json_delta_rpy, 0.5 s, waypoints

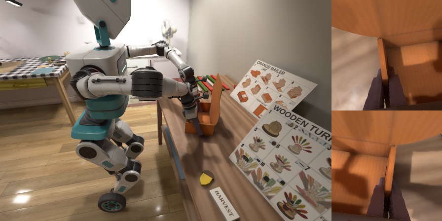R 545 -193 21, 38 -7 -92, -19 -98 0, 9. L 591 23 21, 38 -8 -92, -20 -98 0, 9. Base. Camera 344 -825 585, 3 83 -56, 100 -3 0

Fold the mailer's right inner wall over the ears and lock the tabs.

{"right": {"position": {"x": 68.3, "y": -40.4, "z": 5.8}, "rotation": {"roll": 0.3, "pitch": -0.5, "yaw": 8.5}, "grip": 0.05}, "left": {"position": {"x": 39.9, "y": -37.8, "z": 4.0}, "rotation": {"roll": -0.1, "pitch": -0.3, "yaw": 9.4}, "grip": 0.06}, "base": {"forward": 0.0, "left": -0.1, "turn_left": 0.0}}
